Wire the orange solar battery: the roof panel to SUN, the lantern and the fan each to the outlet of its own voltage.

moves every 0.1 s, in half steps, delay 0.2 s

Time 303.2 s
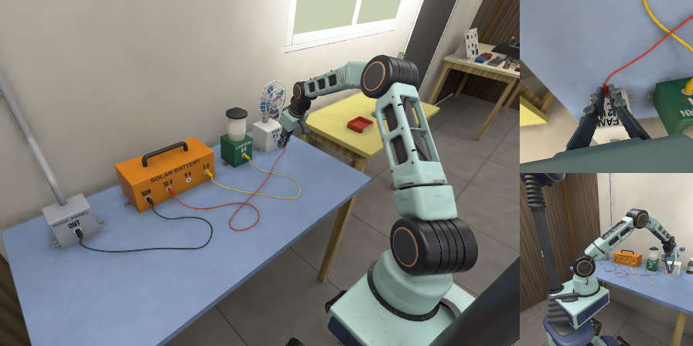C538 R531657503485594531427510432011e573553409

R500500503
R498502510
R494502518500498500500
R491502520
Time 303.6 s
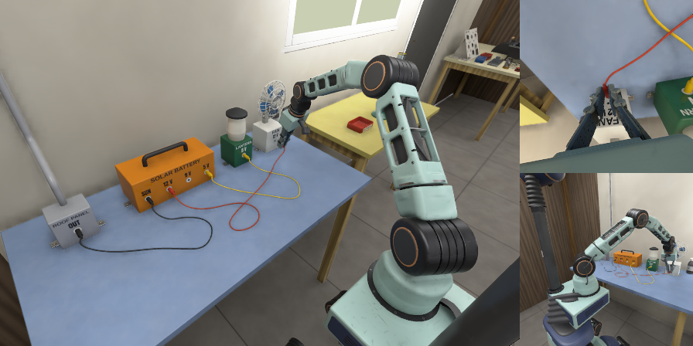C538 R531657503484594531427510432011e573553409

R488500520501498502500
R485500517
R485498517504500502500
R481496521
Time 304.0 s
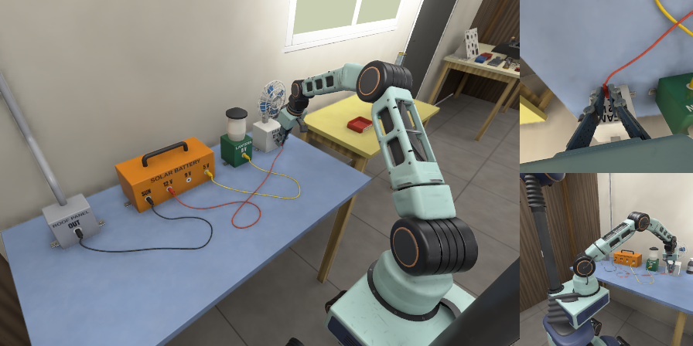C538 R529658508484594531428510432011e572557411

R473494527505500503500
R468492531507500505500
R466492535509500508500
R466492535
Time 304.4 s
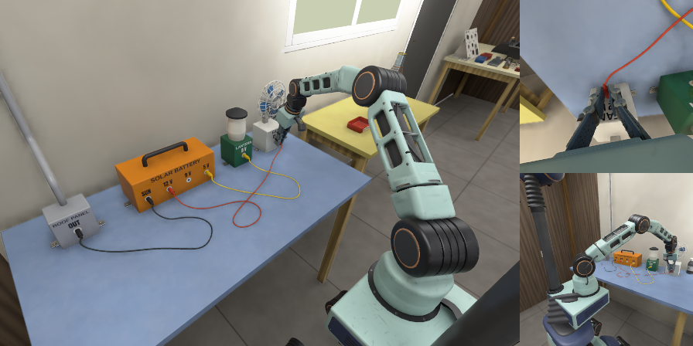C538 R528658509485594530428510432011e570560413

hold
hold
R474494526
R478494520511500507500
R486496514509500505500
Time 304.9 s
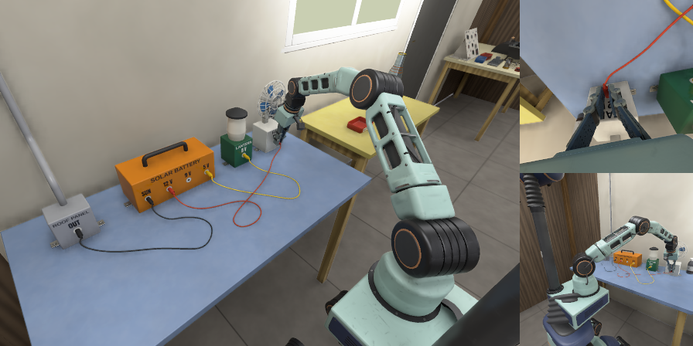C538 R527658510485595529428509432011e569562414

R494498505508500504500
R498500501505498503500
R502500499
R502500499501500502500
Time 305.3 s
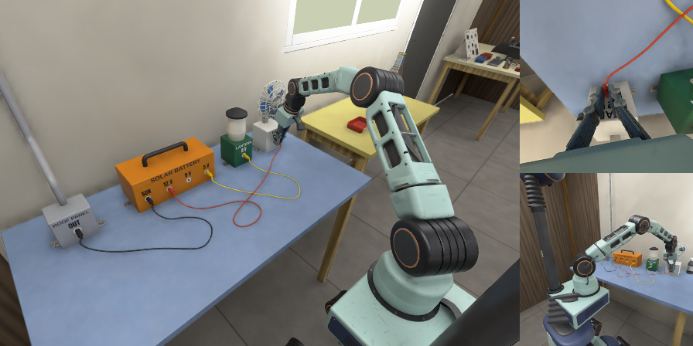C538 R527658510485594530428510432011e570560413

R500500497500500500520
hold
hold
hold
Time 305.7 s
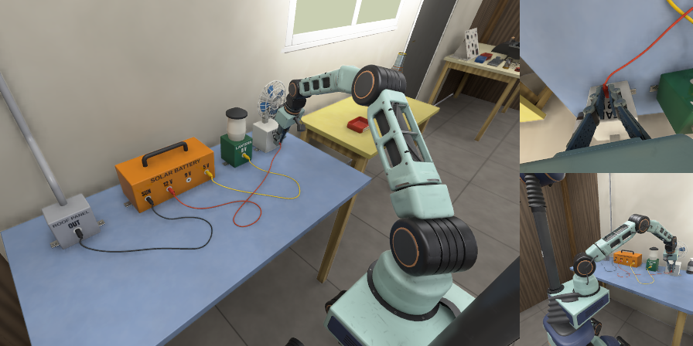C538 R527658510484594531428510432012e570559412

hold
hold
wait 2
R503490497
R508478494
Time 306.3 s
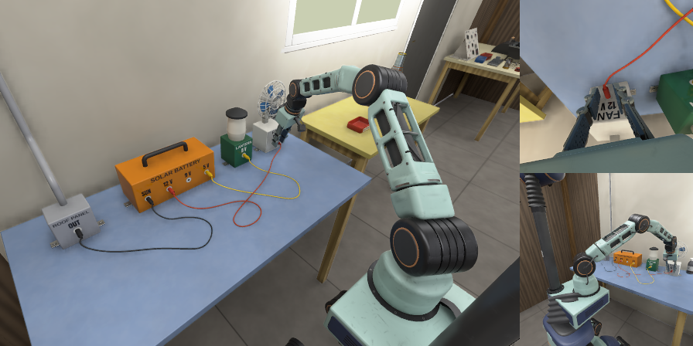C538 R527658509484594531428510431032e571559412

R516462485
R527454470498500501500
R542450453497498505500
R555452438495496507500
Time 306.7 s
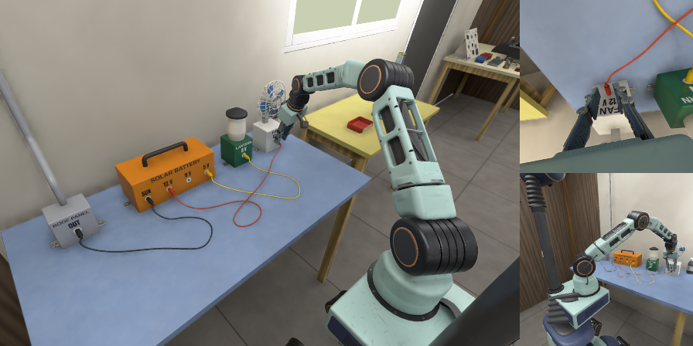C538 R530652507484594531428510432032e572555410

R563456431494496505500
R561458433492496506500
R553466442492496506500
R545472451494498505500
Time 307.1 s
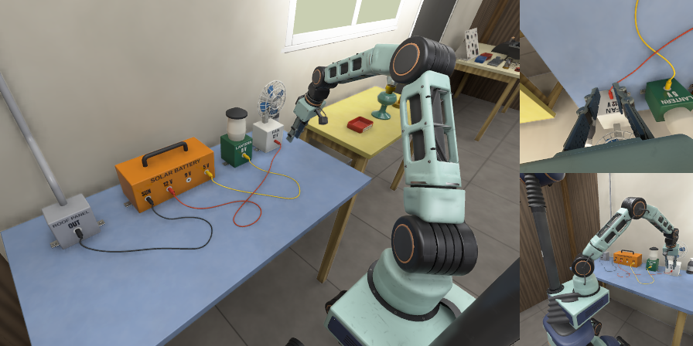C538 R542642494479594528429505430032e583541400

R529480466
R519488479496498501500
R510496490
hold
